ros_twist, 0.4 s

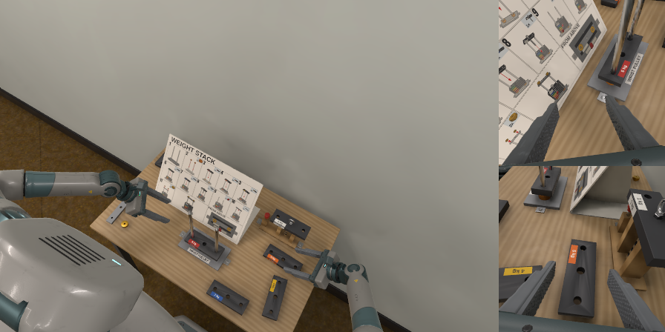R 586 -213 804, 2 77 -64, 100 -3 0, 80. L 469 289 865, 35 -51 -79, -82 -57 0, 72. Base. Camera 81 -188 2047, 52 22 -83, 51 -85 9

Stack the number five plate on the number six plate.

right_twist: {linear: {x: 0.001, y: 0.027, z: -0.034}, angular: {x: 0.00, y: 0.00, z: 0.00}}
right_gripper: {position: 0.080}
left_twist: {linear: {x: -0.001, y: 0.000, z: 0.001}, angular: {x: 0.00, y: 0.00, z: 0.00}}
left_gripper: {position: 0.072}
cmd_vel: {linear: {x: 0.000, y: 0.000}, angular: {z: 0.000}}
